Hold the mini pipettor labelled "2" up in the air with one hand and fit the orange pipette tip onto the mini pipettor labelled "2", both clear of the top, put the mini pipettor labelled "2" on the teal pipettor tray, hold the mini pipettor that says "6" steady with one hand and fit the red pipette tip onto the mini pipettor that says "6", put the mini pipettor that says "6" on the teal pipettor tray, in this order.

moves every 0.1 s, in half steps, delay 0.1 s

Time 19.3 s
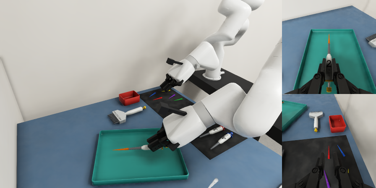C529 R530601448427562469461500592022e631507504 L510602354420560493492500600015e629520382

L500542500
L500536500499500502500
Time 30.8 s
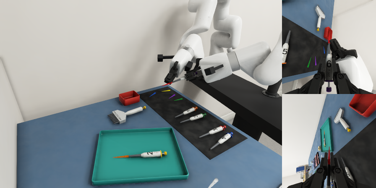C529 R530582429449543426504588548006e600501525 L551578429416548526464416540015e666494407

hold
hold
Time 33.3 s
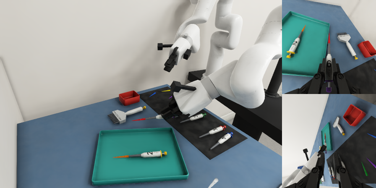C529 R531573446449543426504588548022e608494537 L520597382422562501485480597015e633515411

L457526433466512499500
L466518451475508500500
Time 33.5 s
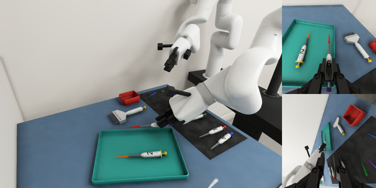C529 R531573446449543426504588548022e608494537 L516600375422563497489491599015e628520409

L480510470484504500500
L489506482491502500500
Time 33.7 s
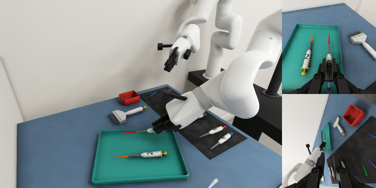C529 R531573446449543426504588548022e608494537 L514601372422563494491498600015e626523408

hold
hold
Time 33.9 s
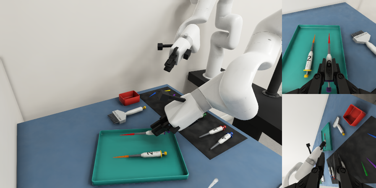C529 R531573446449543426504588548022e608494537 L513602371422563494491499600015e626523408

L500500500
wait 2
L499514502
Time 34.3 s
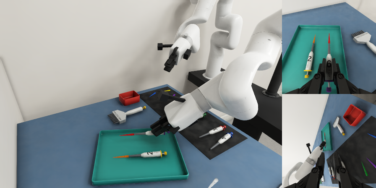C529 R531573446449543426504588548022e608494537 L513602371422563494491499600015e626523408

L500528500
L500540500
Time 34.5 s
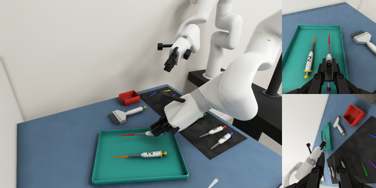C529 R531573446449543426504588548022e608494537 L513604371422563494491499600015e625524408

L501536498
L500526500499500502500
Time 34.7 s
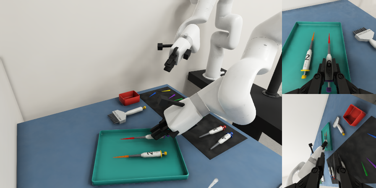C529 R531573446449543426504588548022e608494537 L513607371422563494491499600015e623527409

L500518500
hold
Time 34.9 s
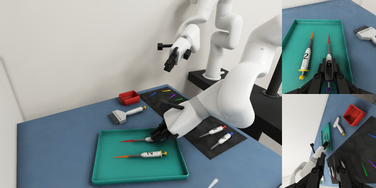C529 R531573446449543426504588548022e608494537 L513609371422562494491499600015e623528410

hold
hold
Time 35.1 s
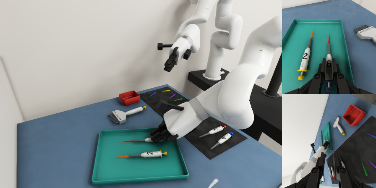C529 R531573446449543426504588548022e608494537 L513610371422562493491499600015e623529410

L500500500500500500517
hold
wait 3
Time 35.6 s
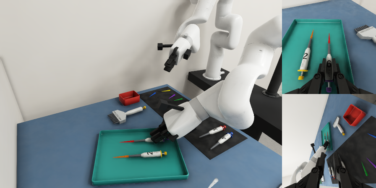C529 R531573446449543426504588548022e608494537 L513610371422562493491499600015e623529410

hold
hold
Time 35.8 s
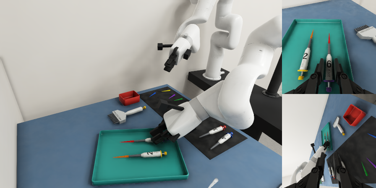C529 R531573446449543426504588548022e608494537 L513610371422562493491499600032e623529410

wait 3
L504486500
L511470501e513480505
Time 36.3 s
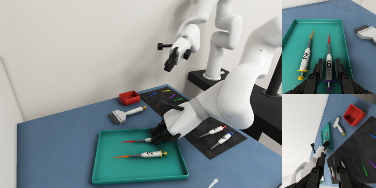C529 R531573446449543426504588548022e608494537 L513610371422562493491499600032e623528410

L522438501e529456505
L537420504e545436505
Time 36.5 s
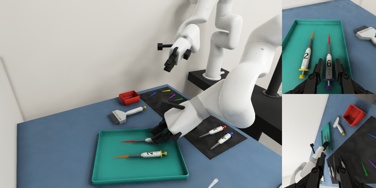C529 R531573446449543426504588548022e608494537 L514606371422562493491499600032e625525411

L560406504
L579408505
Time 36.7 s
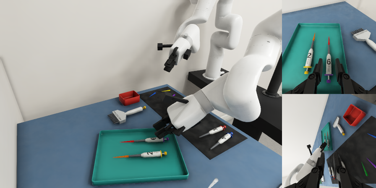C529 R531573446449543426504588548022e608494537 L518598371422562493491499600032e630518411

L594416509
L589420509e601418495
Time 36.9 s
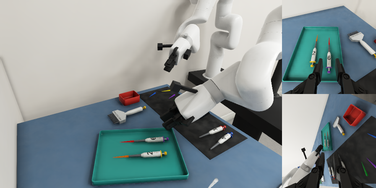C529 R531573446449543426504588548022e608494537 L526590372422562493491499600032e639509411

L577438506
L559454505
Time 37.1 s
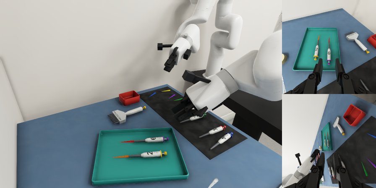C529 R531573446449543426504588548022e608494537 L534582373422562493491499600032e648502411

L537474504
L519486504
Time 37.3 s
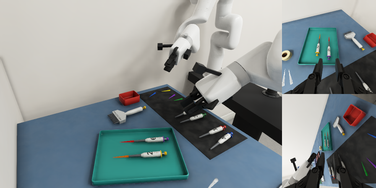C529 R531573446449543426504588548022e608494537 L539578373422562493491499600032e654499409

L506498501
hold
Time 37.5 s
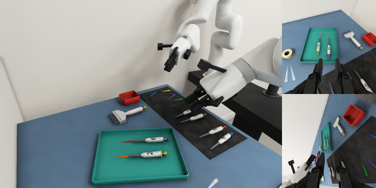C529 R531573446449543426504588548022e608494537 L540577373422562493491499600032e655498408

hold
hold
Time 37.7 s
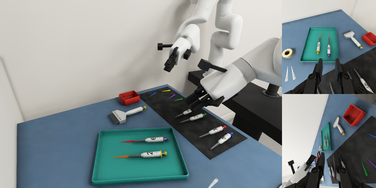C529 R531573446449543426504588548022e608494537 L541577373422562493491499600032e655498408

hold
hold
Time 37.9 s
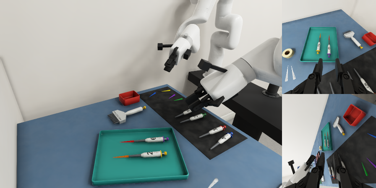C529 R531573446449543426504588548022e608494537 L541577373422562493491499600032e655498408

hold
hold
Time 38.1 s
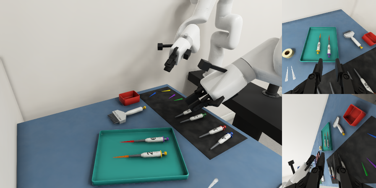C529 R531573446449543426504588548022e608494537 L541577373422562493491499600032e655498408

hold
hold
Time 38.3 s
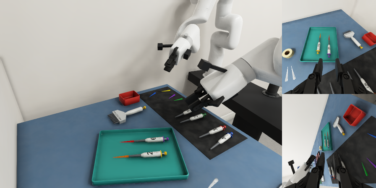C529 R531573446449543426504588548022e608494537 L541577373422562493491499600032e655498408

hold
hold
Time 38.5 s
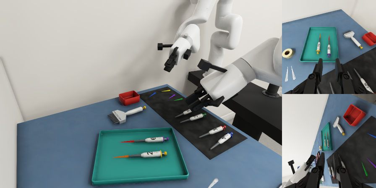C529 R531573446449543426504588548022e608494537 L541577373422562493491499600032e655498408

done
